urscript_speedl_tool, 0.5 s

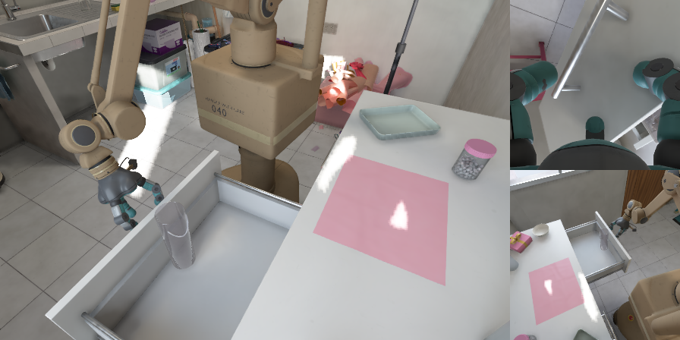R -289 553 464, 44 87 -24, 76 -50 -41, 77, tips 0 -49 120, 43 25 119, -42 24 119. Camera 1280, 0 67 75, 100 0 0

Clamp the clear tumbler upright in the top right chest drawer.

speedl(in_tool([-0.001, 0.019, 0.011, 0.00, 0.00, 0.00]), a=5)
rq_move(108)
set_thumb([0.000, 0.000, 0.000])
set_index([0.000, 0.000, 0.000])
set_middle([0.000, 0.000, 0.000])
